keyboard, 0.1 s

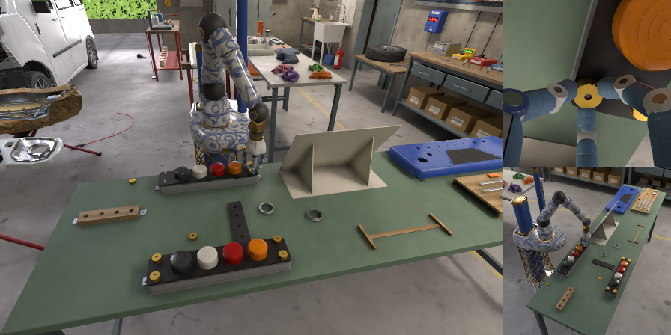R 15 634 911, -6 100 1, 2 0 100, 18, tips 0 -17 146, 17 9 146, -13 7 146. Base. Camera 700, 1 57 82, 100 -1 0

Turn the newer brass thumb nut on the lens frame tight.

> k1 e12 x15 middle -1 0 1
